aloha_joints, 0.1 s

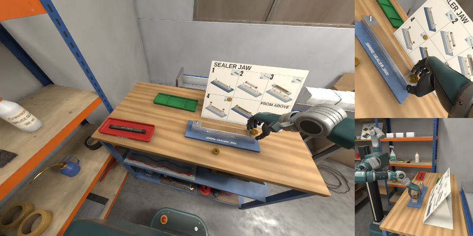R joints 117 77 -124 118 79 -45 22, 495 -254 83, -1 0 -100, 91 41 -1, 39, tips 15 20 125, 21 74 125, 4 74 126, -13 74 122, -27 76 109. Torso joints 600. Base. Camera 129 12 519, 65 14 -75, 21 -98 0
[2.044, 1.338, -2.168, 2.060, 1.379, -0.793, 0.378, 0.41, 0.015, 0.020, 0.125, 0.021, 0.074, 0.125, 0.004, 0.074, 0.126, -0.013, 0.074, 0.122, -0.027, 0.076, 0.109, 0.600, 0.000, 0.000, 0.000]

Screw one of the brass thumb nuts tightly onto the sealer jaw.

[2.001, 1.329, -2.123, 1.941, 1.767, -0.782, -0.260, 0.41, 0.015, 0.019, 0.125, 0.021, 0.074, 0.125, 0.004, 0.074, 0.125, -0.013, 0.074, 0.122, -0.027, 0.076, 0.109, 0.600, 0.000, 0.000, 0.000]
